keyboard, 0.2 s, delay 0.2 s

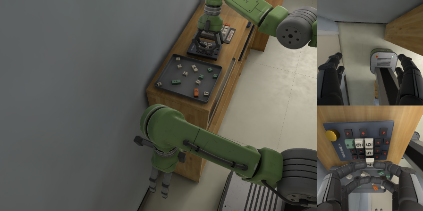R 127 701 740, -12 95 -29, 92 -1 -40, 12, tips 18 -14 131, 18 14 131, -18 6 130, -18 -7 130. L -32 686 248, 0 100 0, 43 0 90, 126, tips 18 74 147, 18 -74 147, -18 -74 147, -18 74 147. Base. Camera 749, -8 82 56, 100 9 0

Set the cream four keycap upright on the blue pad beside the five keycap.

R> a1 f7 k1 j1 x12
